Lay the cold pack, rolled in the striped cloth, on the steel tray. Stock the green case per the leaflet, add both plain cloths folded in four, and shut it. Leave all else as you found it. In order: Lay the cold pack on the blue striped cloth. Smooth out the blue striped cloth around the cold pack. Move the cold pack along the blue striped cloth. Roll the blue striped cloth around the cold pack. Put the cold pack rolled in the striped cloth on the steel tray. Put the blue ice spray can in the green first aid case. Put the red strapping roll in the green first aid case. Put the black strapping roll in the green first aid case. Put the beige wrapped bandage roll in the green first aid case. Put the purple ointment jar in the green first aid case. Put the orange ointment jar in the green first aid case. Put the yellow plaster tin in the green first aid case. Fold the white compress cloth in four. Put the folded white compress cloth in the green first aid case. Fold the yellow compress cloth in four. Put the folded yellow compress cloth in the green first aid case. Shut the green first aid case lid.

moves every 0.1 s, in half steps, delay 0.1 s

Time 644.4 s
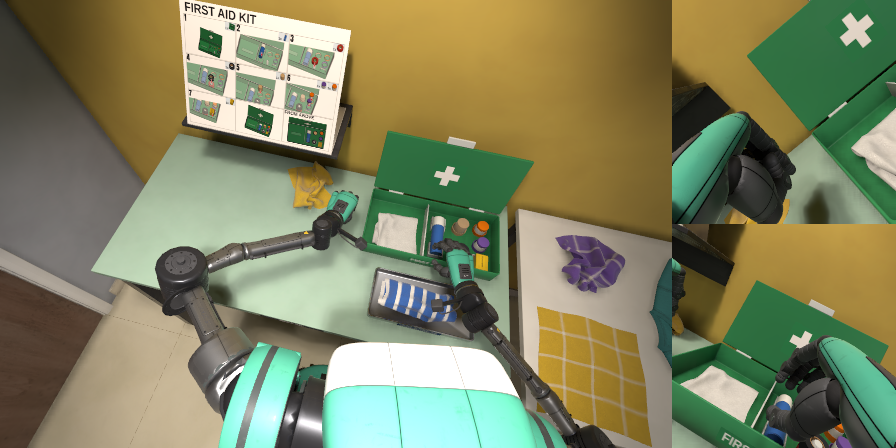C560 R584714348481578560508441580027t515525624i521568625m504568625r487568622l473570609e641698229 L521720390519590539463543418000t521456580i518452625m506457575r490459566l477462560e430665313

R513494477502502493500 L463514548496490501500
R513494475502502493500 L464514550498490501500
R515494476501502491500 L464518550498490501500
R513494477502502493500 L466520549496488501500
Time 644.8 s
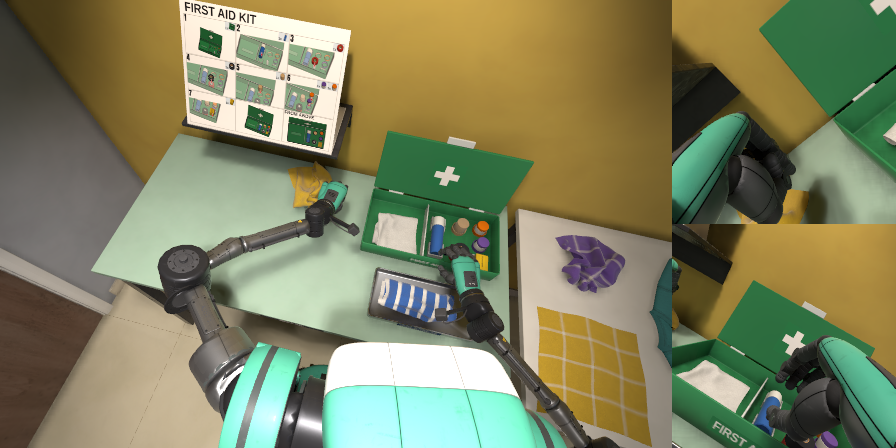C560 R587713343486578561506439579027t515525624i521568625m504568625r487568622l473570609e643695224 L513723401515591538468541415000t521456580i518452625m506457575r490459566l477462560e432665314

R513494477502502493500 L469520548496488501500e519498513
R513496475502502493500 L471522545499490503500
R515494476502502493500 L473524540499490503500
R515494476502502493500e515468480 L478530535496490501500
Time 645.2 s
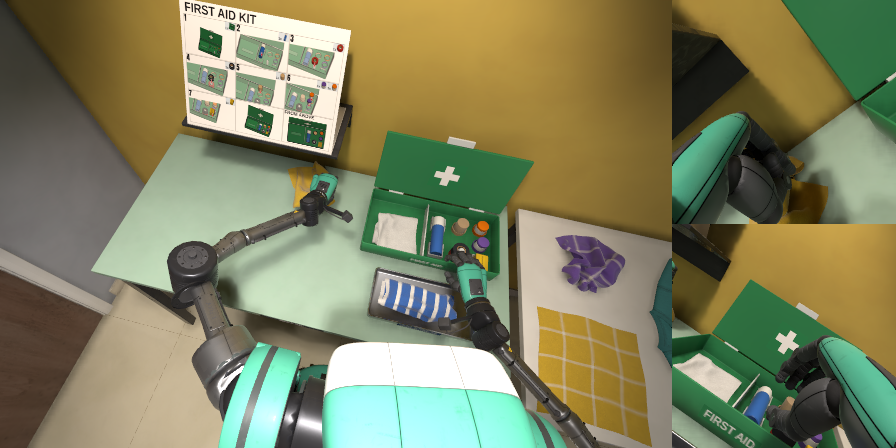C560 R591712338491578563504437578027t515525624i521568625m504568625r487568622l473570609e645690219 L507728411511592537474539411000t521456580i518452625m506457575r490459566l477462560e436666317

R513494477501502491500e516464484 L483534531498492501500
R513496477501502491500 L485538526
R515494476502502493500 L487546523
R513496477502502493500 L489552518
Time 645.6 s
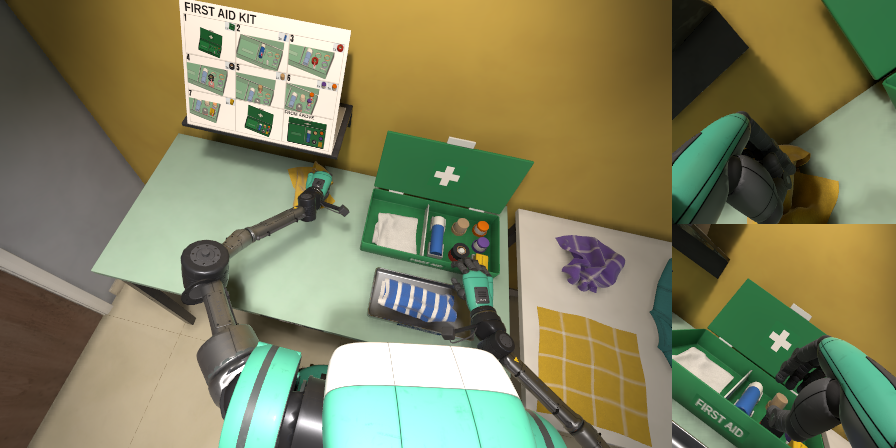C560 R594711333496577564501436577027t515525624i521568625m504568625r487568622l473570609e648684216 L503735417509593536478537410000t521456580i518452625m506457575r490459566l477462560e440669318

R509496482 L494542513
R508498491501502496500 L498526507
L499512503
hold
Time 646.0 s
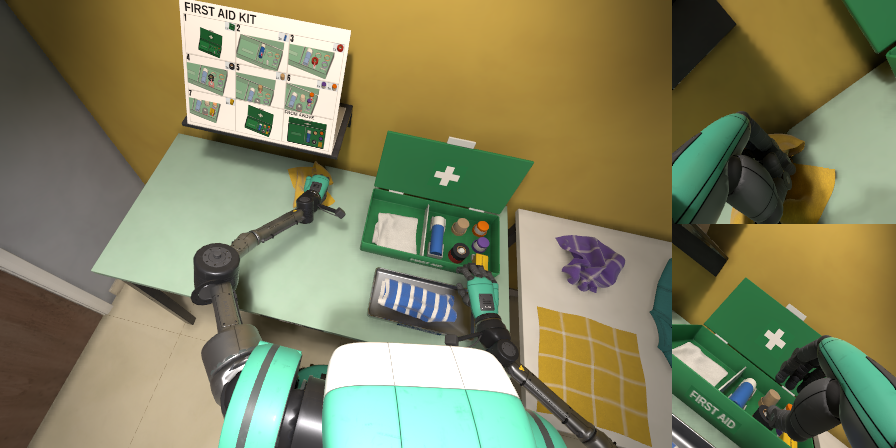C560 R596710330500576565500435576027t515525624i521568625m504568625r487568622l473570609e650678214 L502744420509593536478537410000t521456580i518452625m506457575r490459566l477462560e444674319

hold
hold
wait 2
L500504500
L498510501
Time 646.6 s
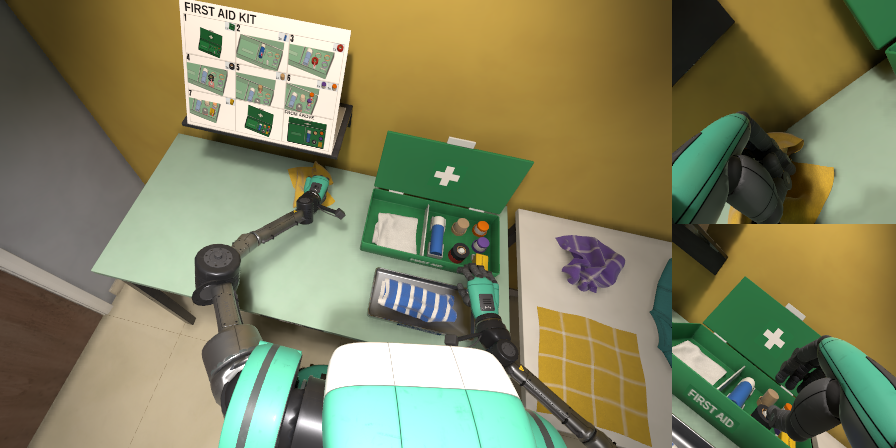C560 R596710330500576564500436576027t515525624i521568625m504568625r487568622l473570609e650678214 L501745420509593536478537410000t521456580i518452625m506457575r490459566l477462560e444675319

L497516499
L497518499
L497518499
L497518499
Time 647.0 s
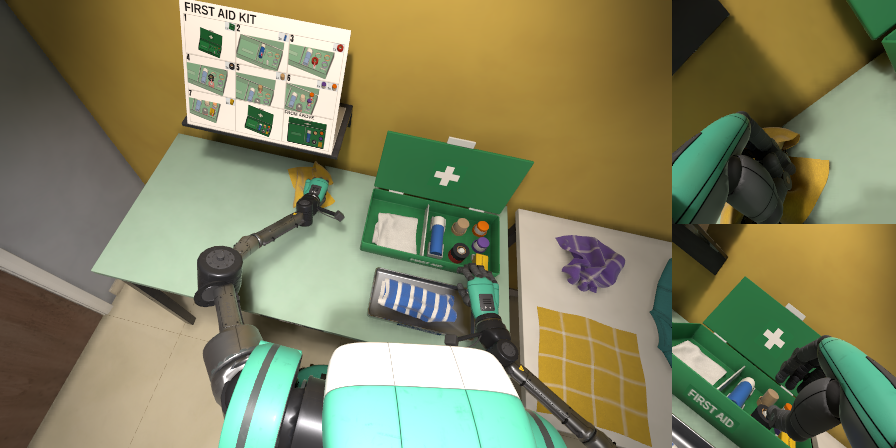C560 R596710330500576564500436576027t515525624i521568625m504568625r487568622l473570609e650678214 L501748419509593536478537410000t521456580i518452625m506457575r490459566l477462560e445677318

L498514501
L498510501
L500504500
L500504500
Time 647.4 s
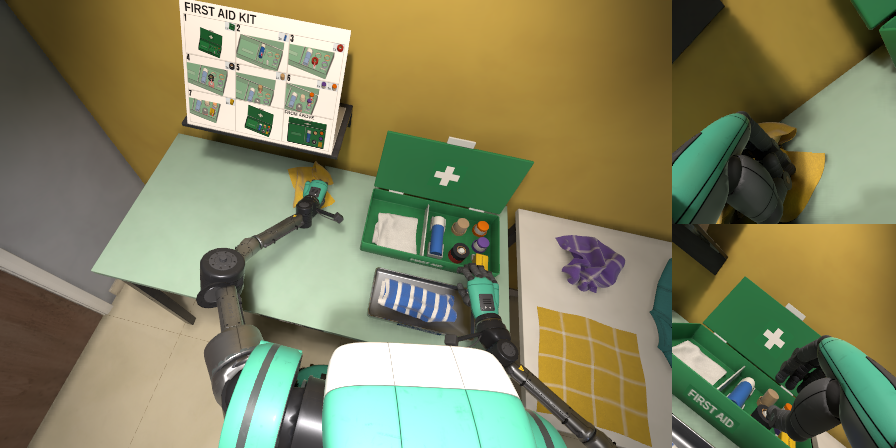C560 R596710330500576564500436576027t515525624i521568625m504568625r487568622l473570609e650678214 L501751420509593536478538410000t521456580i518452625m506457575r490459566l477462560e446679318

L500506500
hold
L499506498
Li499500500
L500508500
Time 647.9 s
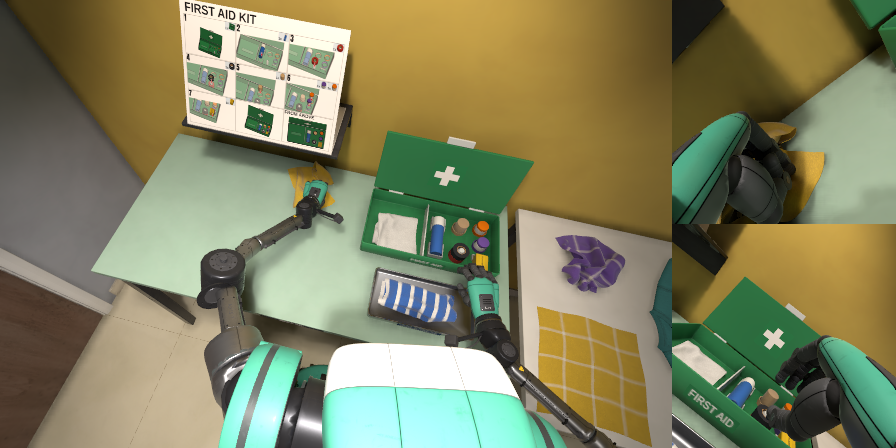C560 R596710329500576565499435576027t515525624i521568625m504568625r487568622l473570609e650678214 L501751419509593537478538410000t521456580i517452625m506457575r490459566l477462560e446679318

hold
hold
hold
L498508494
L495508485
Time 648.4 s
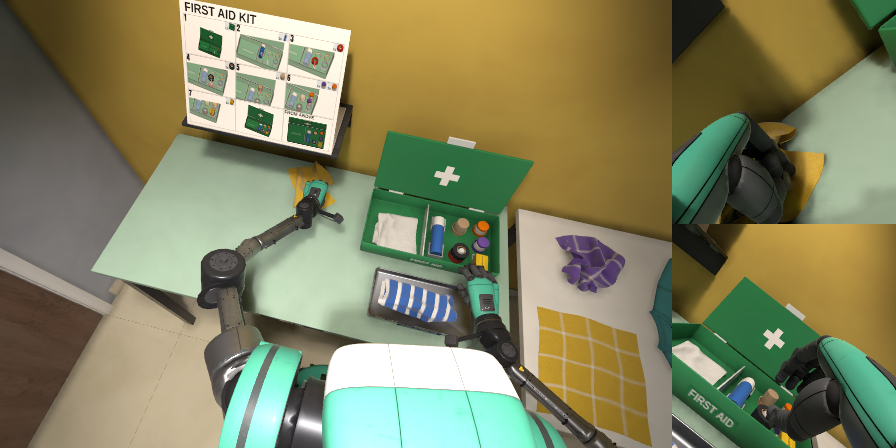C560 R596710329500576565500435576027t515525624i521568625m504568625r487568622l473570609e650678214 L501751419509593537478538410000t521456580i517451625m506457575r490459566l477462560e446679318

L491508473
L488508462
L486508456i500503499
L487508454i500504499
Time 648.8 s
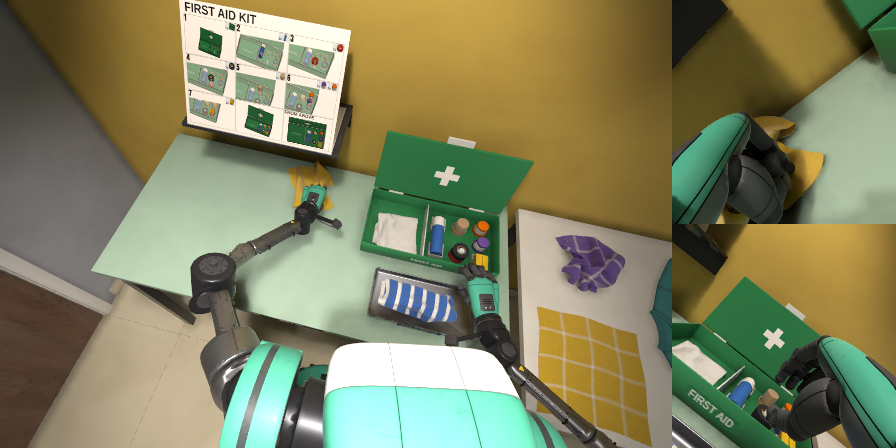C560 R596710330500576565500435576027t515525624i521568625m504568625r487568622l473570609e650678214 L499751412509592537478538410000t521456580i517450625m506457575r490459566l477462560e439679315

L487508454
L488510456i500504499
L486510456i500504499
L487510454
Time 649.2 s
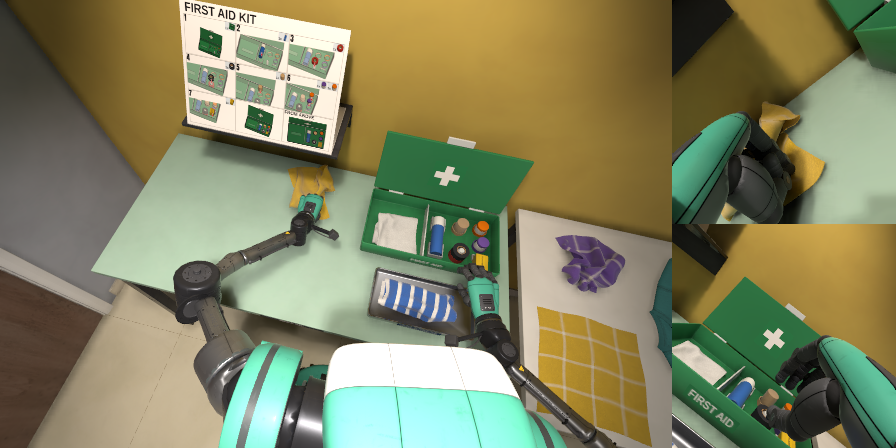C560 R596710329500576565500435576027t515525624i521568625m504568625r487568622l473570609e650678214 L497751403509592537478538410000t521456580i517451625m506457575r490459566l477462560e432679310

L487510454
L487510454
L485510454
L485510454
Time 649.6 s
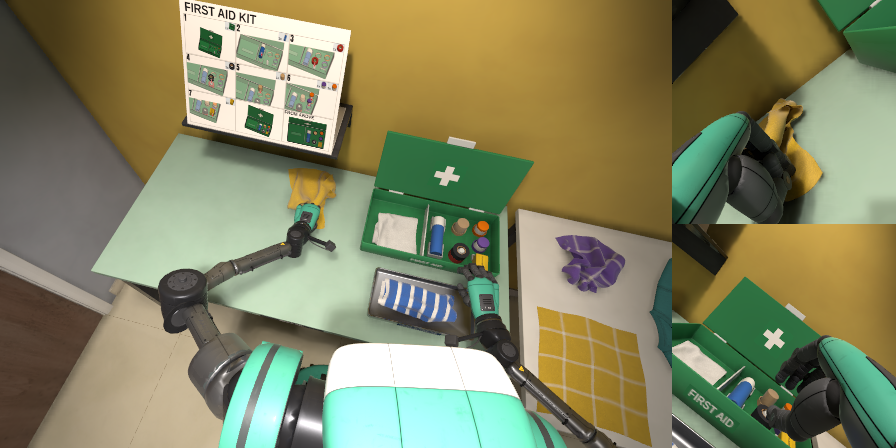C560 R596710329500576565500435576027t515525624i521568625m504568625r487568622l473570609e650678214 L494751394509592537478538410000t521456580i517453624m506457575r490459566l477462560e426679305

L487510454
L487510454i500501500
L487510454
L487510454
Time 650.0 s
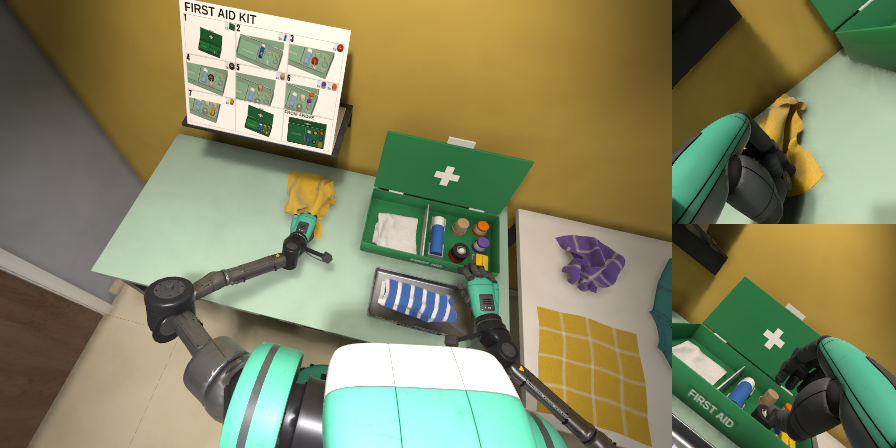C560 R596710329500576565500435576027t515525624i521568625m504568625r487568622l473570609e650678214 L492751385509592537478538410000t521456580i517451625m506457575r490459566l477462560e421678300

L487510454
L487510454496500501500i501505498
L485510454
L485510454
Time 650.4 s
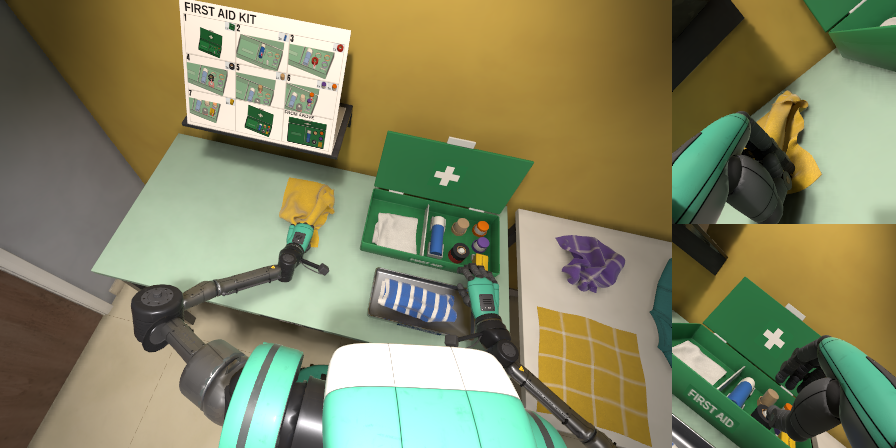C560 R596710329500576565500435576027t515525624i521568625m504568625r487568622l473570609e650678214 L489751376509593537478538410000t521456580i517450625m506457575r490459566l477462560e416676295

L487510454i501508497
L487510454i501507497
L487510454i501507497
L487510454i501505498
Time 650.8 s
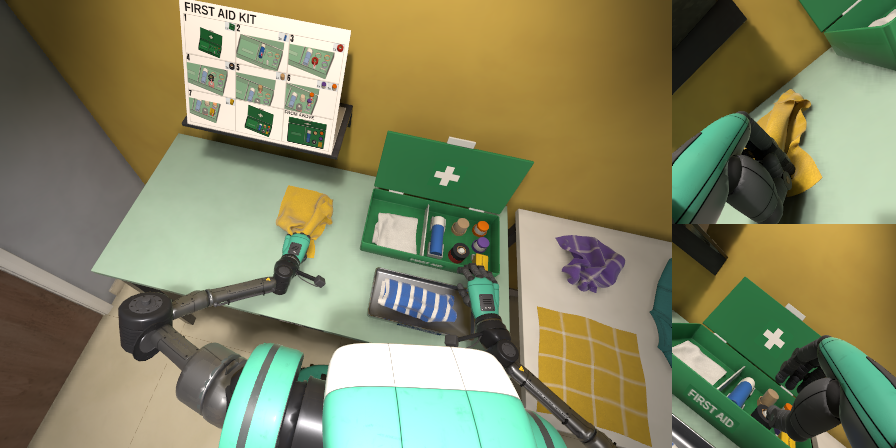C560 R596710329500576565500435576027t515525624i521568625m504568625r487568622l473570609e650678214 L487751367509593537478538410000t521456580i517453624m506457575r490459566l477462560e412673290

L487510454i501506498
L486510456
L489510466i501506498
L493508477i500504499
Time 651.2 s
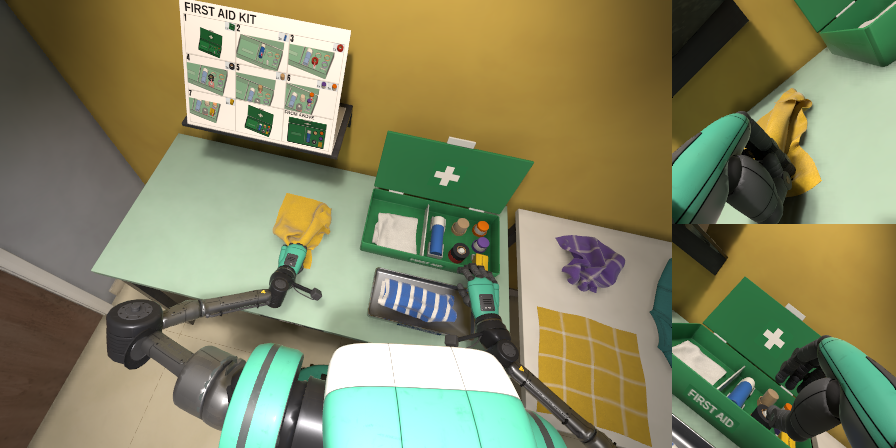C560 R596710329500576565500435576027t515525624i521568625m504568625r487568622l473570609e650678214 L485751358509593537478538410000t521456580i517454624m506457575r490459566l477462560e410671286

L496508487
Li500503499
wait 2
Li500501499
L499508498
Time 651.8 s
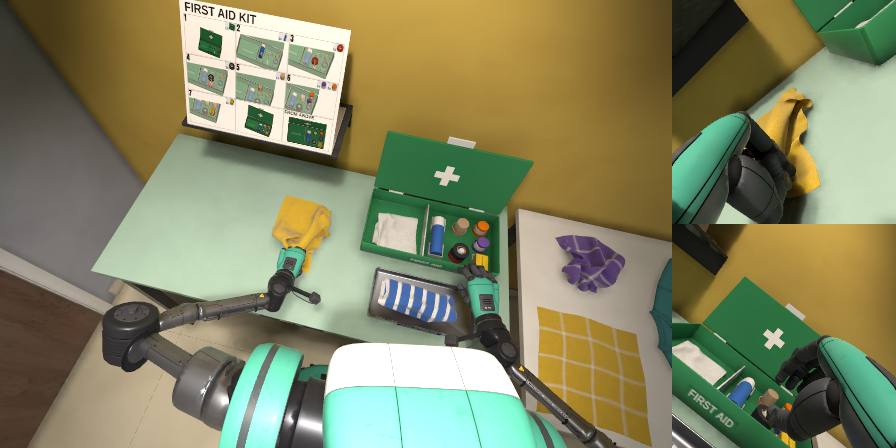C560 R596710329500576565500435576027t515525624i521568625m504568625r487568622l473570609e650678214 L485751357509593536478537410000t521456580i517454624m506457575r490459566l477462560e409671286

L502508499 B499501500
L503508501 B498502500
L504508501 B498502500
L505508503 B498503500
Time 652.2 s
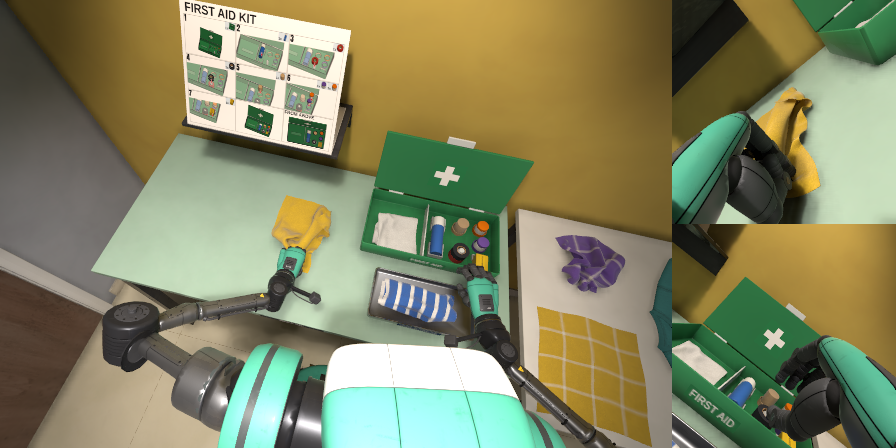C560 R596710329500576565499435576027t515525624i521568625m504568625r487568622l473570609e649678213 L485751357509593536478537410000t521456580i518454624m506457575r490459566l477462560e409671286

L508508504 B497504500
L509508503 B496504500
L509508503 B496505500
L512508504i500499500 B495506500
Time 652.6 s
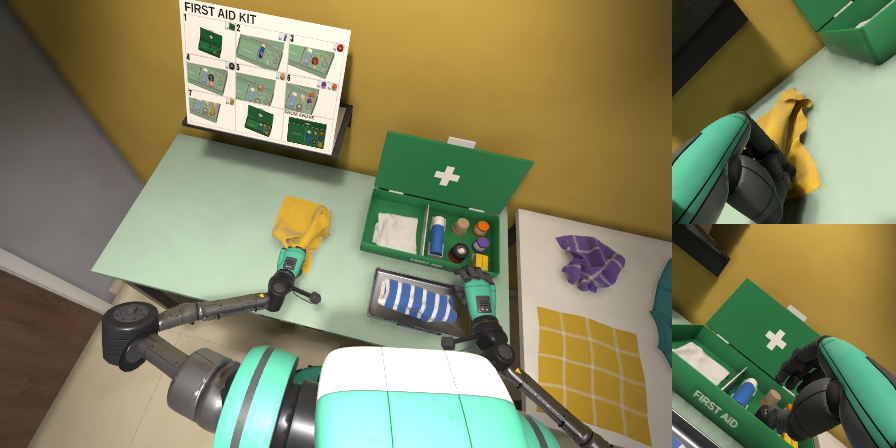C560 R594710328500576565500435576027t515525624i521568625m504568625r487568622l473570609e647678212 L485751357509593536478537410000t521456580i518455624m506457575r490459566l477462560e408672286

L513508506 B495506500
R498500501 L513508506 B495506500
L515508506i499498501 B494507500
L517508507 B493507499
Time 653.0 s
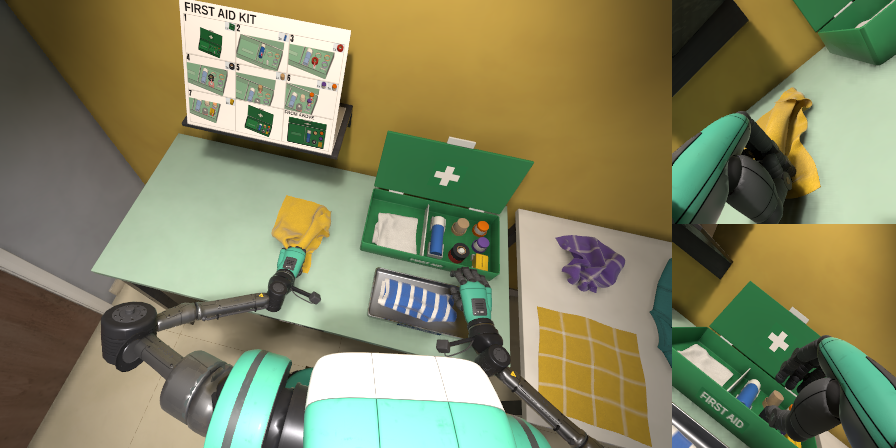C560 R590710326500576564500436576027t515525624i521568625m504568625r487568622l473570609e643678211 L485751357509593536478537410000t521456580i518455624m506457575r490459566l477462560e406674286

L517508507 B493508499
L520508508i499497501 B493509500
L521508512 B492509500
L521508512 B492509500
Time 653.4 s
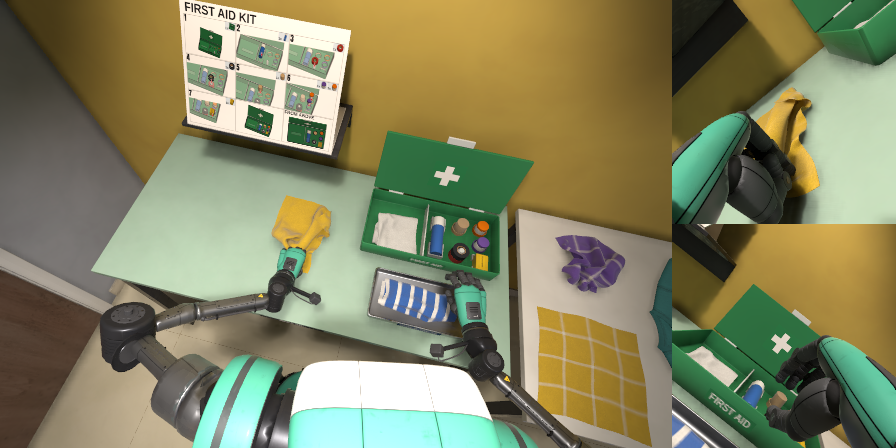C560 R586710324500576565500435576027t515525624i521568625m504568625r487568622l473570609e639678208 L485751357509593536478537410000t521456580i517453624m506457575r490459566l477462560e405677287

L523508511 B491510500
L525508513 B491510500
L525508513 B491511500
L525508513 B491511500
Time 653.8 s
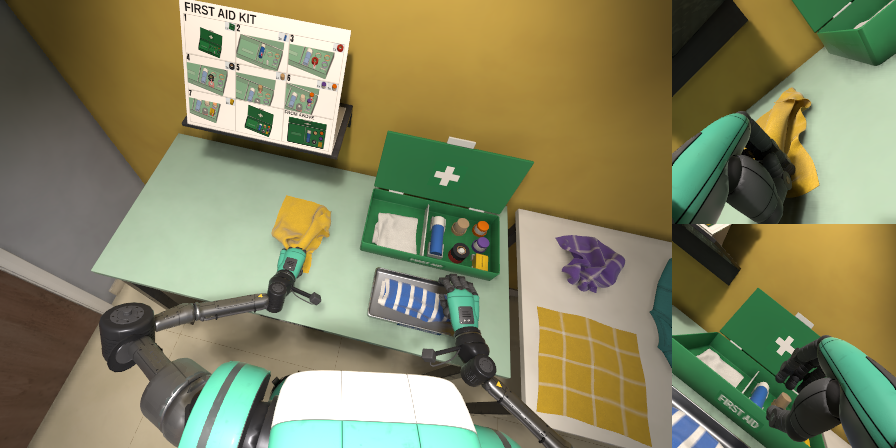C560 R582710322500576565500435576027t515525624i521568625m504568625r487568622l473570609e636678206 L485751356509593536478537410000t521456580i517452625m506457575r490459566l477462560e403679287

L526508515 B490511500
L526508515 B490511500
L528508514 B489512499
L528508514e524512522 B489513499
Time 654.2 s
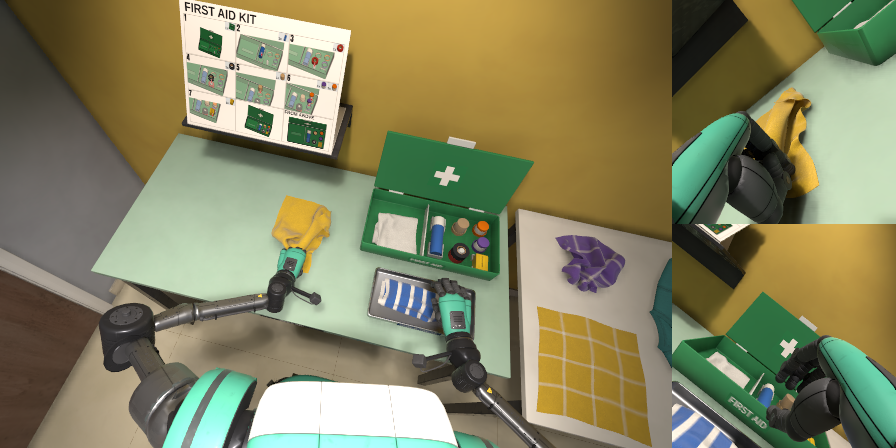C560 R575710318501576565500435576027t515525624i521568625m504568625r487568622l473570609e628678202 L485751357509593536478537410000t521456580i517452625m506457575r490459566l477462560e401683288

L530508513e526510523 B489513500
L530508515 B489513500
L530508515 B489513500
L530508515 B489513500
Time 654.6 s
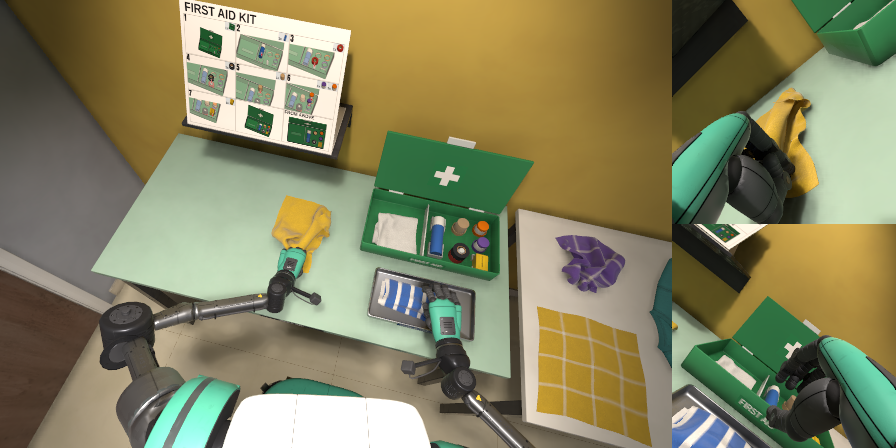C560 R569710315501576565500435576027t515525624i521568625m504568625r487568622l473570609e622678199 L485751356509593536478537410000t521456580i517451625m506457575r490459566l477462560e400685289

L530508515 B489513500
L530508515i500501500 B488513500
L531508517 B488513500
L532506515 B488513500
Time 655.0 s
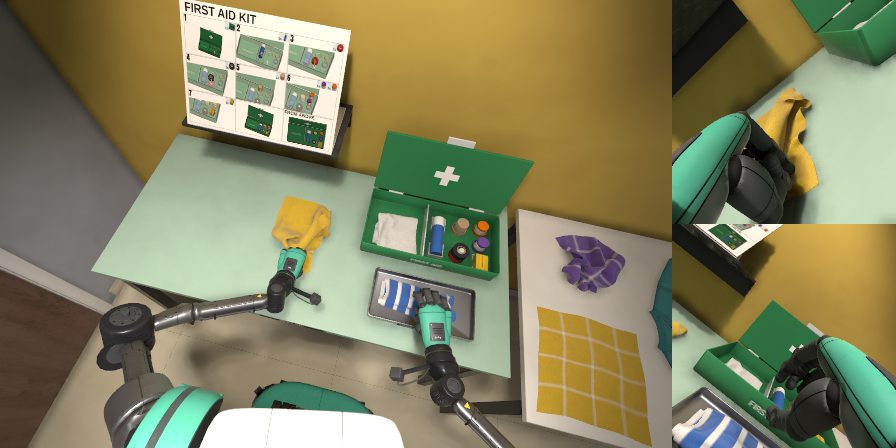C560 R562710311501576565500435576027t515525624i521568625m504568625r487568622l473570609e615678195 L485751356509593536478537410000t521456580i517451625m506457575r490459566l477462560e399687289

L532508515 B489514500
L532508515i500502499 B488514500
L530506515 B488514499
R500500500 L530506515i500502499 B488513499
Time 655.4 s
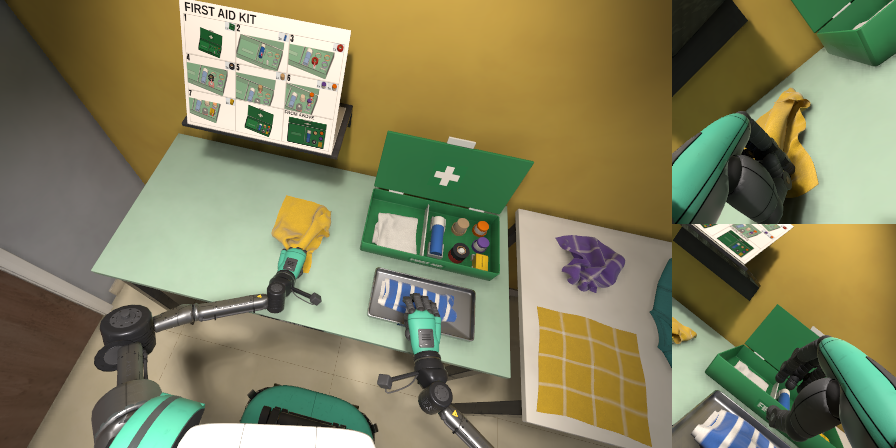C560 R555710308501576564500436576027t515525624i521568625m504568625r487568622l473570609e608678192 L485751356509593536478537410000t521456580i517450625m506457575r490459566l477462560e398690288

L532506515500498500500i500499500 B489513500
L532506515i501505499e533504517 B489513500
L532506515i501506498 B489513500
L530506515i501507498 B489513500
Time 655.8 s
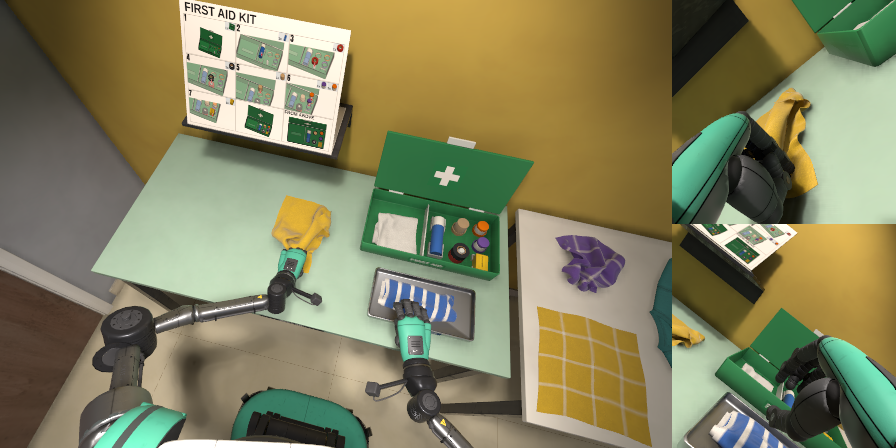C560 R549710305501576565500435576027t515525624i521568625m504568625r487568622l473570609e602678188 L485751356509593536479537410000t521456580i517452625m506457575r490459566l477462560e398691288

L530506513i500504499 B489513500
L529508512 B489512500
L529506512i500502499 B489512500
L529506512 B489512500
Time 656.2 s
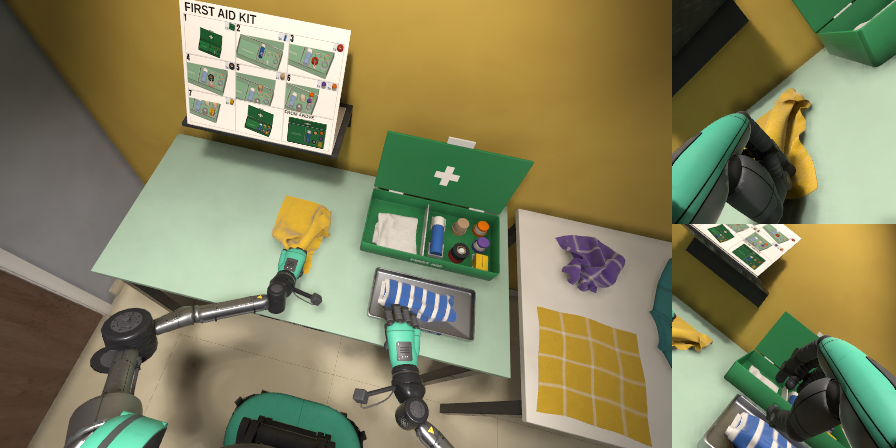C560 R543710301501576565500435576027t515525624i521568625m504568625r487568622l473570609e596678185 L485751356509593536479537410000t521456580i517454624m506457575r490459566l477462560e399692287

L527508512 B490512500
L525506513 B491511500
L525506513 B491511499
L525506513 B490511500
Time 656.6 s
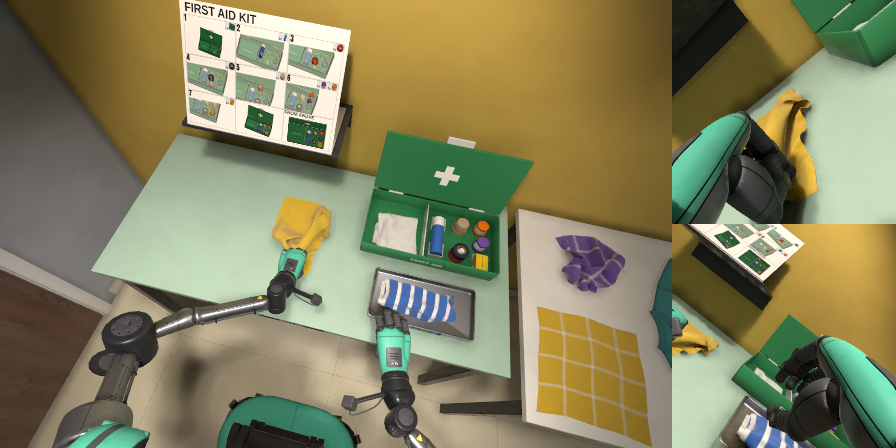C560 R537710298501576564500436576027t515525624i521568625m504568625r487568622l473570609e590678182 L486751356509593536479537410000t521456580i518455623m506457575r490459566l477462560e399693286

L524506509 B491510500
L522506510i500499500 B492509500
L521506512 B492509500
L521506512 B492509500
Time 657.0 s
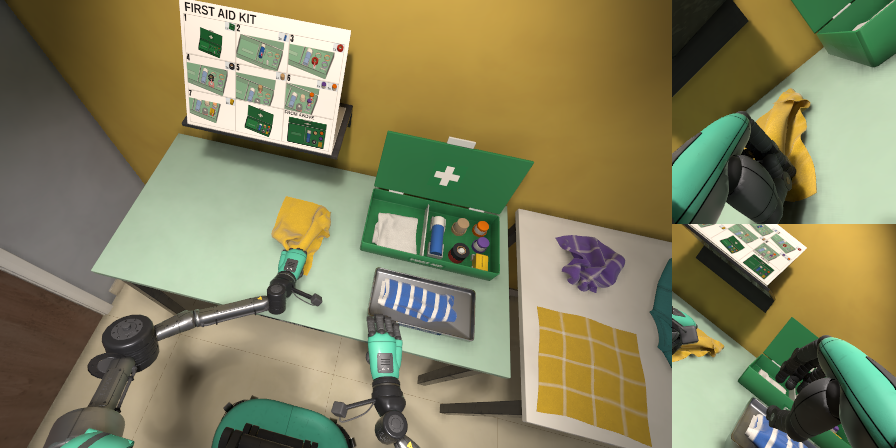C560 R532710296501576565500435576027t515525624i521568625m504568625r487568622l473570609e585678180 L486751356509593536479537410000t521457580i518456623m506457575r490459566l477462560e400693284

L520506508 B493509500
L519506506i499497501e525496505 B493508500
L518506509i499497501 B493507499
L515506508i499496501 B494507499
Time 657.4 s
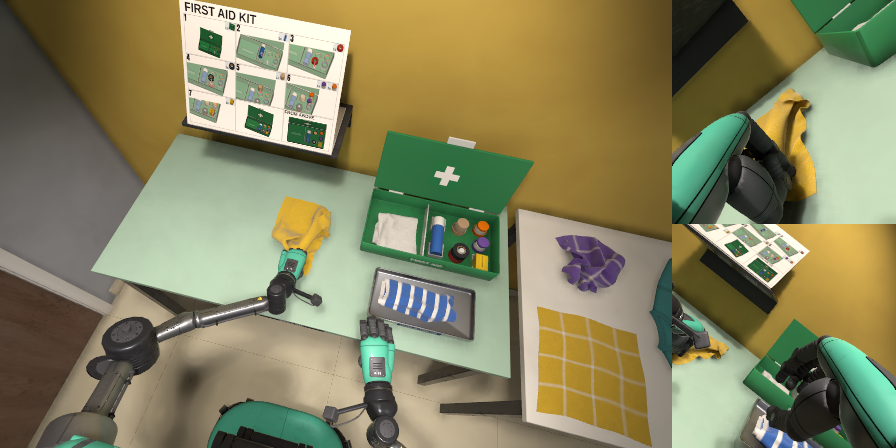C560 R528710294501576564500436576027t515525624i521568625m504568625r487568622l473570609e582678178 L486751356509593536478537410000t521456580i518455624m506457575r490459566l477462560e400693283

L515506506 B495507500
L513506508i499496501 B495506500
L511506507 B495505500
L510506505 B496504500
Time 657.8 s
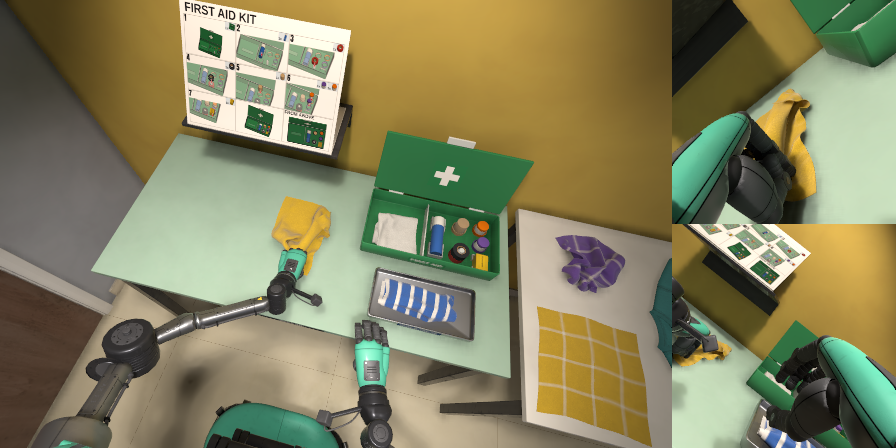C560 R525710292501576564500436576027t515525624i521568625m504568625r487568622l473570609e578678176 L486751356509593536478537410000t521456580i518454624m506457575r490459566l477462560e401692282

L509506503i499495502 B497504500
L508506506i499495502 B497504500
L506506504 B497503500
L503506503 B498502500
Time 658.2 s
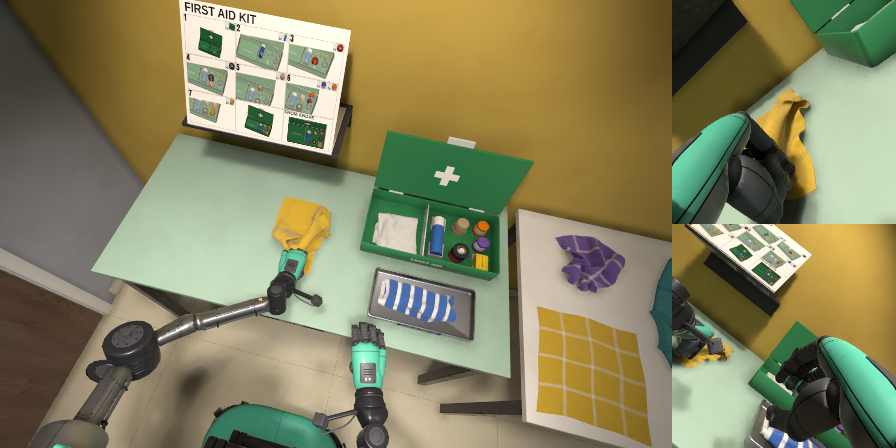C560 R523710291501576565500435576027t515525624i521568625m504568625r487568622l473570609e576678175 L486751355509593536478537410000t521456580i517450625m506457575r490459566l477462560e401692280

hold
L501506502 B499501500
Li500499500
hold
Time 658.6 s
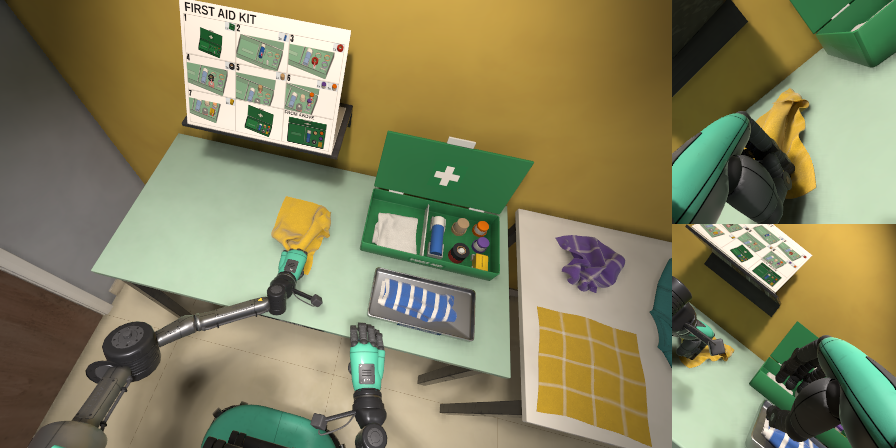C560 R523710291501576565500435576027t515525624i521568625m504568625r487568622l473570609e575678174 L486751355509593536478537410000t521456580i517450625m506457575r490459566l477462560e401692280

L498506501i500499500
Li499498501
Li499499500
hold
hold
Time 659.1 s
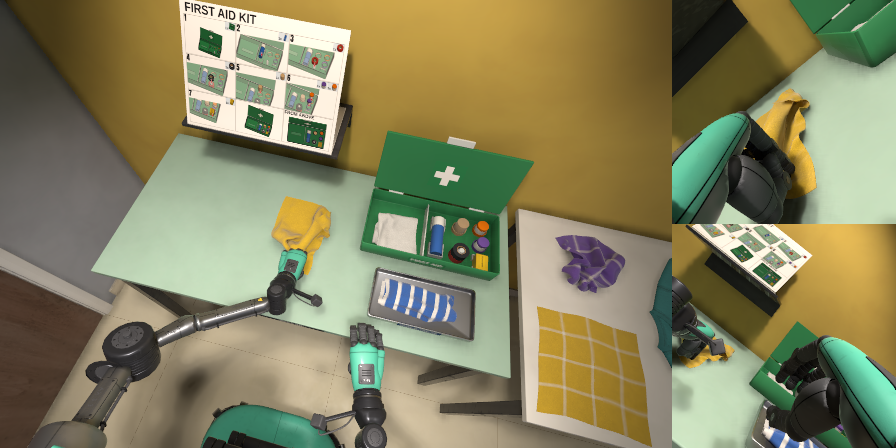C560 R523710291501576565500435576027t515525624i521568625m504568625r487568622l473570609e575678174 L486751355509593536478537410000t521456580i517450625m506457575r490459566l477462560e401692280

L499500498500500500500
L499502492i500501500
L499504484500502500500i500504499
L496506470500504500500i500503499
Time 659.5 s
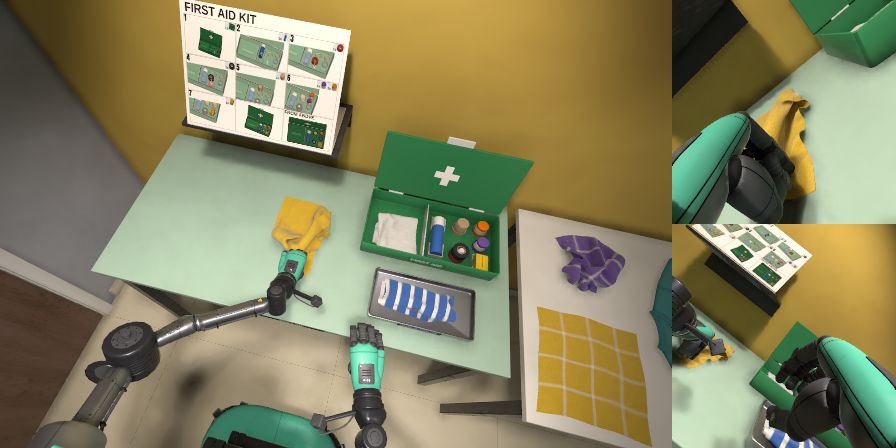C560 R523710291501576564500436576027t515525624i521568625m504568625r487568622l473570609e575678174 L486751354509593537478538410000t521456580i517449626m506457575r490459566l477462560e400693280

L496506461500506500500
L497506459i500503499
L497508459498504501500i500501500
L497508459498506501500
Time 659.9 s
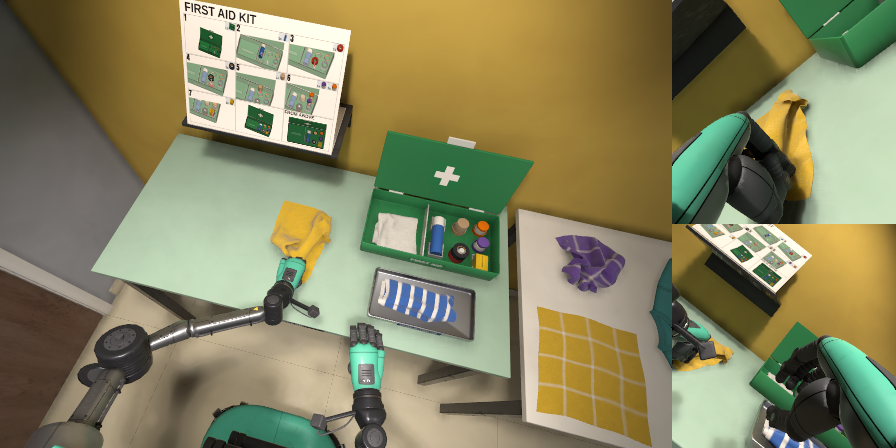C560 R523710291501576565500435576027t515525624i521568625m504568625r487568622l473570609e575678174 L485751347511592537475538411000t521456580i517453624m506457575r490459566l477462560e395695278

L495508458499506503500
L496508457499506503500
L496510457i500504499
L497510459498504501500
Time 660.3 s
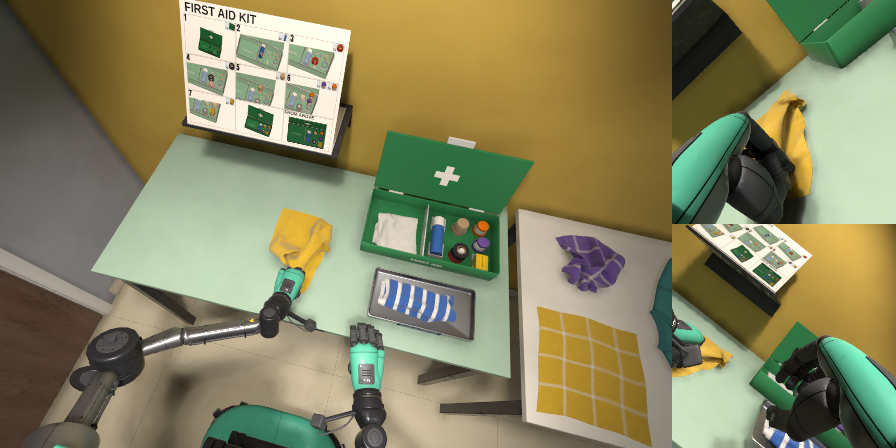C560 R523710291501576565500435576027t515525624i521568625m504568625r487568622l473570609e575678174 L485751338512593536471538412000t521456580i517450625m506457575r490459566l477462560e391696277

L497510459498506501500i501505498
L496510457498506501500i501504498
L496510455498506501500
L496510457499506503500i500503499
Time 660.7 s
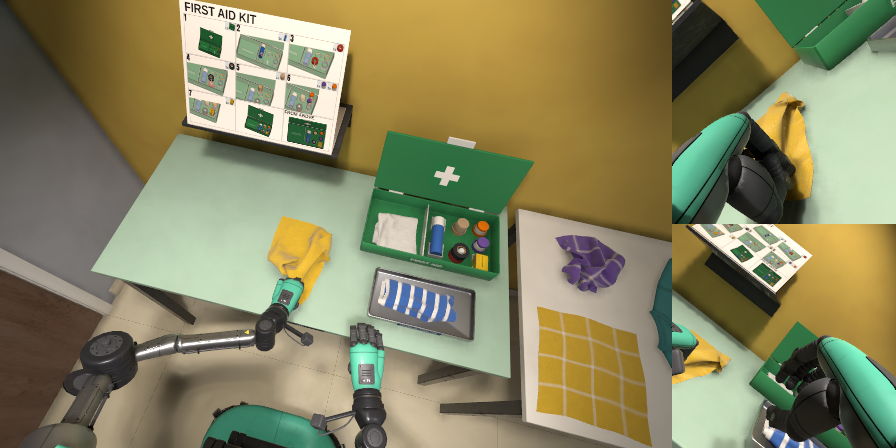C560 R523710291501576565500435576027t515525624i521568625m504568625r487568622l473570609e575678174 L485751329514592536469538413000t521456580i518454624m506457575r490459566l477462560e387698275

L496510457499506503500
L496510457i500501500
L496510457498504501500i500501500
L496510457498506501500
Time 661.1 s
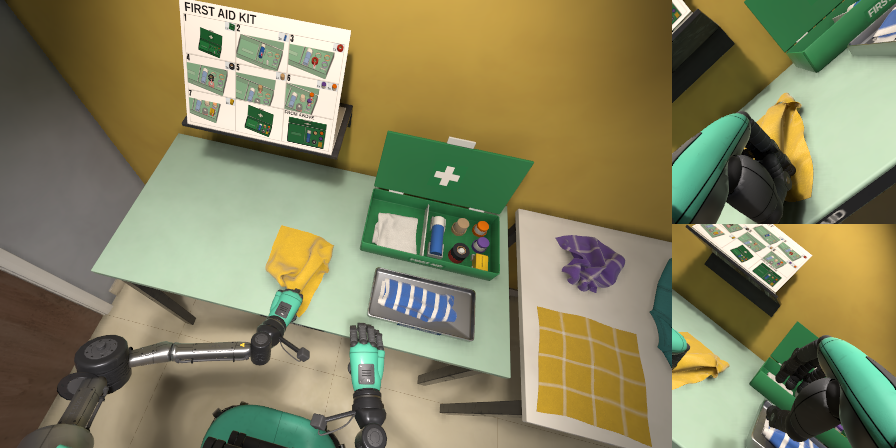C560 R523710291501576565500435576027t515525624i521568625m504568625r487568622l473570609e575678174 L484751321514592535466538414000t521456580i517452625m506457575r490459566l477462560e384699273

L496510463
L498510473499504503500
L497510484i500502499
hold
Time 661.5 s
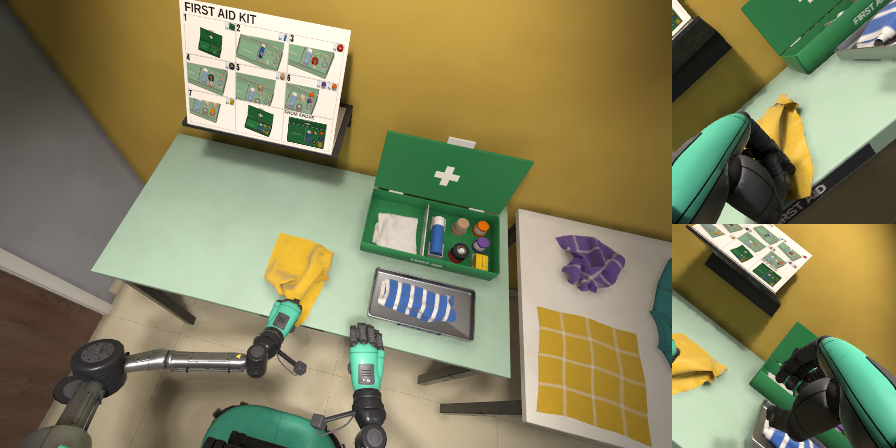C560 R523710291501576565500435576027t515525624i521568625m504568625r487568622l473570609e575678174 L484751315515592535463538415000t521456580i517452625m506457575r490459566l477462560e383700272

hold
hold
L499508496
L498508494i500501499
L498508494
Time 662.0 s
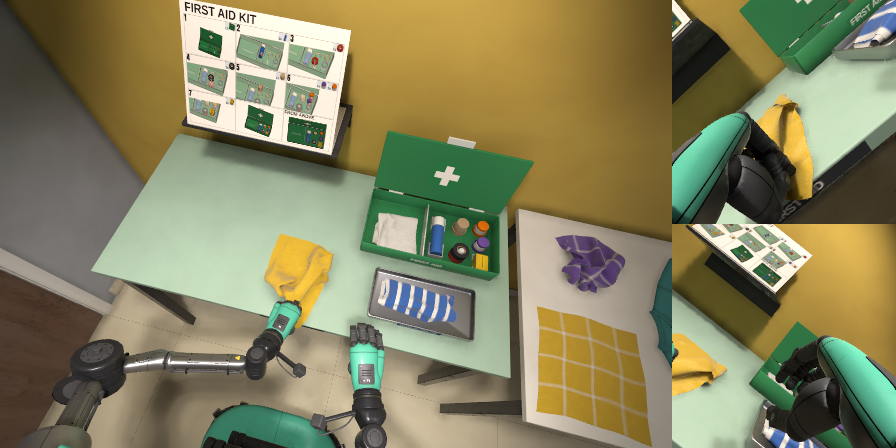C560 R523710291501576565500435576027t515525624i521568625m504568625r487568622l473570609e575678174 L484751314515593535462538415000t521456580i517453624m506457575r490459566l477462560e382700272

L498508492
L498506492
L496508493
L496508495
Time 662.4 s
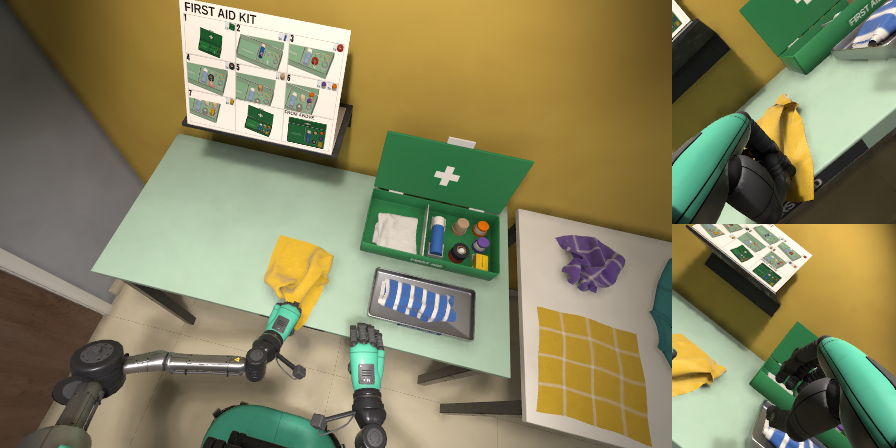C560 R523710291501576565500435576027t515525624i521568625m504568625r487568622l473570609e575678174 L484751313515593535462538415000t521456580i518454624m506457575r490459566l477462560e382700272

hold
hold
R494506502502502499500t500497500i500503500m500503500r500503500l500504500 L499504498i500499500
R484514503504502501500t500492500i500509500m500509500r500509500l500509500 L499500496500500500500
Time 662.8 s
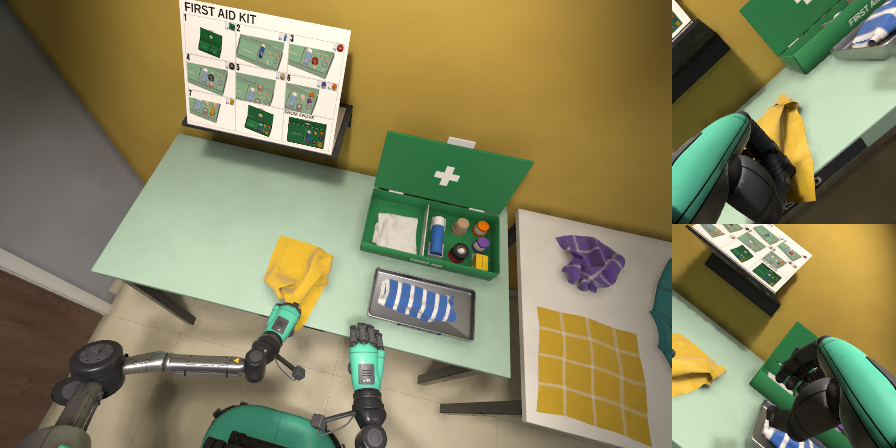C560 R523710291501576565500435576027t515525624i521568625m504568625r487568622l473570609e575680174 L483751313515593534462538415000t521456580i518454624m506457575r490459566l477462560e382700272

R470526504508504499500t500487500i500513500m500513500r500511500l501510500 L499494496i500498500
R459534505511506501500r500510500 L497484499
R453540505513508500500l500505500 L496476499
R453540505513508500500l499504500 L496474499502500499500i500499500
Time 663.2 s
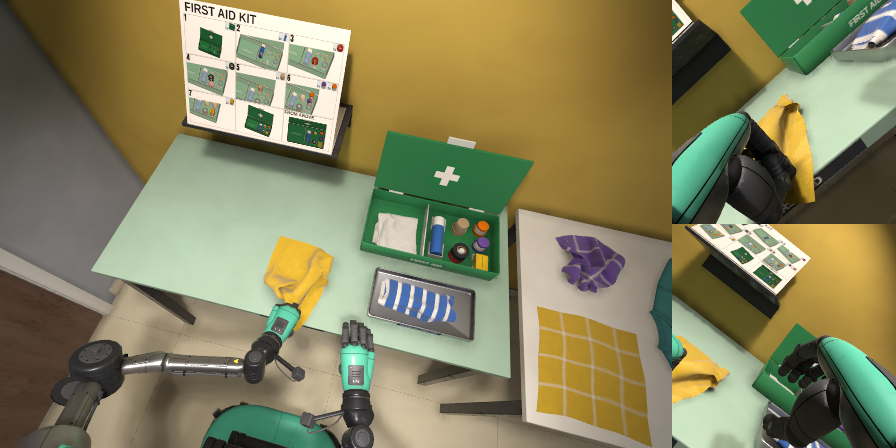C560 R516716292503572569503431572052t515514624i521580625m504580625r487580622l473580609e564698173 L483749312515593535462538415000t521456580i518455624m506457575r490459566l477462560e381700272

R455538504513506500500 L496474499
R459538503515506499500e438556491 L496472501501498497500
R463538502515504499500 L492470502501498496500i500499500
R462538500516502499500 L486470502501498491500
